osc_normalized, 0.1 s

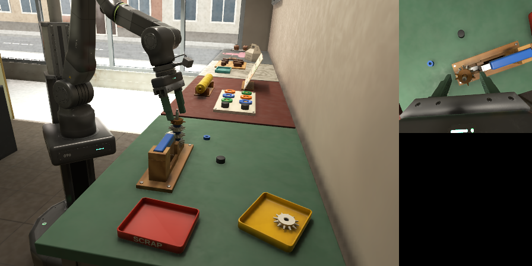R 553 219 987, 24 16 -96, 54 -84 -1, 67. Base. Camera 1307 -181 1277, -77 50 -38, 53 85 4

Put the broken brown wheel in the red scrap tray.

[-0.001, -0.001, -0.024, 0.000, 0.000, 0.000, -0.22, 0.000, 0.000, 0.000]
